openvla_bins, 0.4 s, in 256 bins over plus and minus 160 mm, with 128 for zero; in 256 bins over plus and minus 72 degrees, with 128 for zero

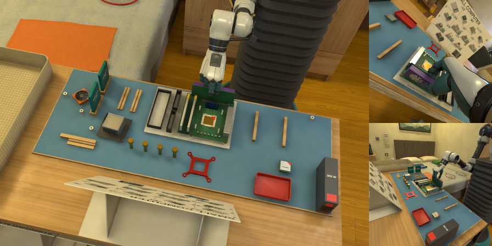R 101 -116 1303, -7 56 83, -17 81 -56, 14, tips 15 33 124, 23 62 125, 6 61 125, -10 43 56, -22 42 51. Base. Camera 1113, 5 -55 -83

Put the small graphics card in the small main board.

128 129 130 128 128 128 0 128 128 128 128 128 128 128 128 128 128 128 128 128 128 128 128 128 128
